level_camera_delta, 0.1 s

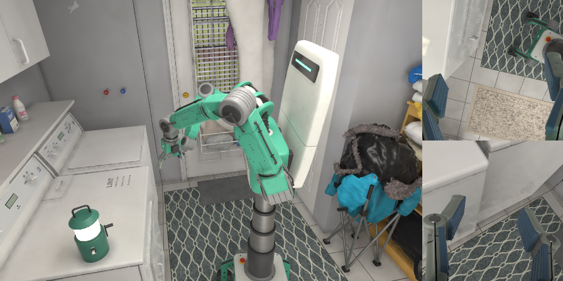R -311 882 1435, -69 61 38, 48 0 88, 59. L -210 661 1022, -13 98 17, 80 0 60, 98. Base. Camera 998, -2 48 88, 100 4 0

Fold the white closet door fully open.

R497501498500500500500 L497501497500500500499 B500499496
